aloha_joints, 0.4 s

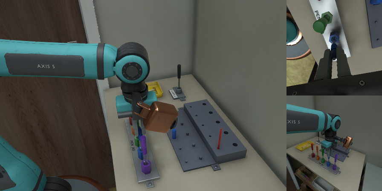R joints 9 -22 121 0 82 86, 423 -58 129, 0 0 -100, 100 -9 0, 11. Camera 363 -569 597, 13 82 -56, 98 -21 -8
[0.160, -0.388, 2.104, 0.004, 1.425, 1.502, 0.10]

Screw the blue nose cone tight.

[0.159, -0.387, 2.105, 0.004, 1.424, 1.503, 0.27]
